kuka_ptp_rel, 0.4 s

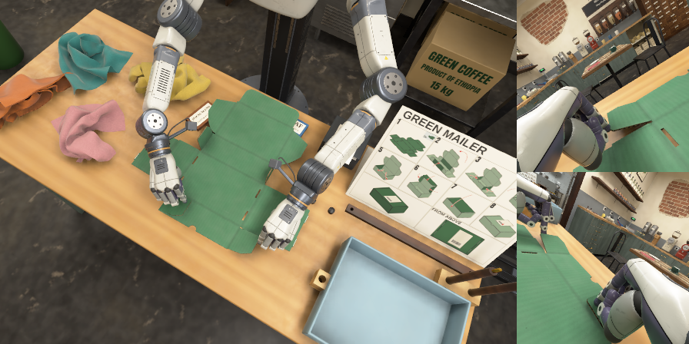R joints 71 -7 -65 14 119 -28 -55, 799 70 21, 23 44 -87, 74 50 45, 0, tips 21 44 80, 18 44 123, 6 44 74, -10 40 66, -22 38 60. L joints 61 40 -65 58 56 -19 21, 800 313 28, 44 -15 -88, -89 7 -46, 0, tips 21 -44 80, 17 -48 125, 6 -43 74, -10 -41 66, -22 -39 60. Torso joints 619. Base. Camera 1016 343 884, -41 -13 -90, -45 89 7

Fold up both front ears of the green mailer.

R: PTP_REL {A1 0.14, A2 -0.34, A3 0.23, A4 -0.67, A5 0.19, A6 -0.15, A7 -0.50}
L: PTP_REL {A1 3.53, A2 -0.74, A3 -0.81, A4 0.76, A5 15.85, A6 -3.31, A7 -13.21}
